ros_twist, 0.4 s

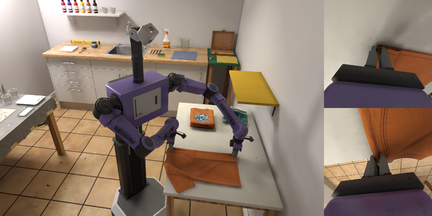R 163 166 24, -1 1 -100, 64 -77 -2, 14. L 494 448 24, -2 2 -100, 65 -76 -2, 14. Base. Camera 1011 -661 1094, -64 56 -53, 66 75 0

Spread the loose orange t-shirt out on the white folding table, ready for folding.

right_twist: {linear: {x: 0.002, y: -0.001, z: 0.017}, angular: {x: 0.00, y: 0.00, z: 0.00}}
right_gripper: {position: 0.026}
left_twist: {linear: {x: 0.002, y: -0.002, z: 0.015}, angular: {x: -0.01, y: -0.01, z: 0.00}}
left_gripper: {position: 0.026}
cmd_vel: {linear: {x: 0.000, y: 0.000}, angular: {z: 0.000}}
